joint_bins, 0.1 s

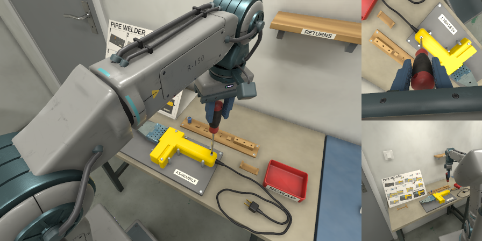R joints 29 8 28 79 -3 94 -61, 490 -32 221, 0 1 -100, -86 51 1, 32. Torso joints 253. Camera 192 -193 567, 49 46 -74, 67 -74 -3

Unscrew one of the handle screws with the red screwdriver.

130 126 131 130 127 126 84 53 128
